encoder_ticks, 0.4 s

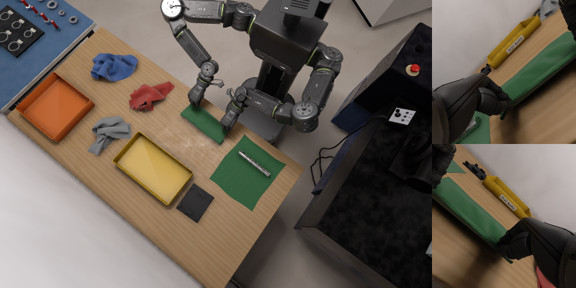R joints 107 62 -127 138 -151 70 -81, 449 -215 869, 14 -1 -99, 99 -9 14, 0, tips 13 35 105, 19 42 106, 2 41 106, -11 38 102, -24 40 92. L joints 103 11 -117 116 44 -75 114, 471 -40 869, 14 -1 -99, -99 9 -14, 0, tips 13 -34 105, 18 -43 106, 3 -39 106, -11 -38 102, -24 -40 92. Torso joints 649. Base. Camera 874 176 2095, -24 -16 -96, -55 84 0
3260,2755,599,3623,333,2839,1129,0,13,35,105,19,42,106,2,41,106,-11,38,102,-24,40,92,3215,2176,718,3364,2550,1194,3341,0,13,-34,105,18,-43,106,3,-39,106,-11,-38,102,-24,-40,92,649,0,0,2048

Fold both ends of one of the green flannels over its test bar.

3249,2755,595,3622,319,2838,1135,0,18,73,80,15,19,93,5,29,98,-11,38,102,-23,41,92,3206,2173,712,3362,2540,1193,3346,0,19,-73,80,14,-18,92,5,-29,99,-11,-39,102,-24,-41,92,649,0,0,2048
